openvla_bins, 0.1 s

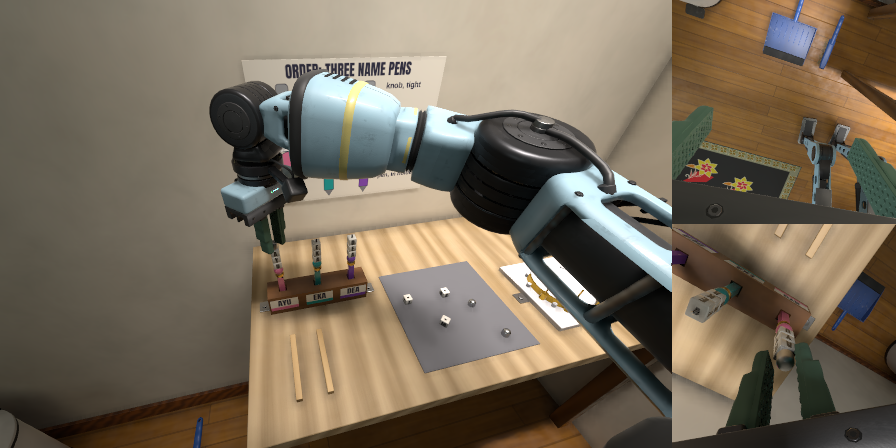R -108 30 461, 1 81 58, -54 50 -68, 19. L -471 102 231, 0 81 59, 95 -18 25, 110. Base. Head -18 36. Camera 464, 0 -81 -59

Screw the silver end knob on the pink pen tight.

128 128 128 128 133 131 17 128 128 128 128 128 128 255 128 128 128 128 128
